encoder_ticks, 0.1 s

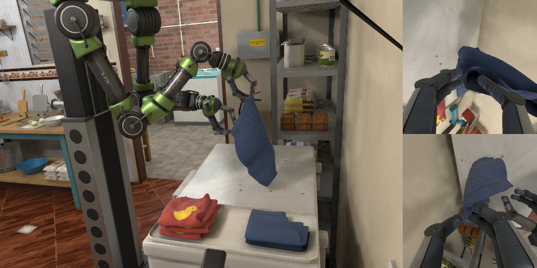R joints -26 13 123 -11 -72 -155, 579 13 363, 37 29 -88, -92 -1 -39, 0, tips 0 -9 145, 12 6 147, -12 4 147. L joints -31 -22 122 -62 -25 -112, 495 49 232, 72 -21 -67, 68 -1 73, 28, tips 0 23 146, 12 -22 146, -12 -22 146. Torso joints 777. Base. Camera 791 -1122 598, -32 90 -30, 95 31 -9
1755,2197,3447,1927,1232,284,0,0,-9,145,12,6,147,-12,4,147,1690,1802,3433,1343,1761,777,28,0,23,146,12,-22,146,-12,-22,146,777,0,0,2048

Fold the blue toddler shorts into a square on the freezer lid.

1756,2197,3447,1927,1232,284,0,0,2,141,12,-3,143,-12,-5,143,1690,1808,3422,1335,1763,786,28,0,23,146,12,-22,146,-12,-22,146,777,0,0,2048
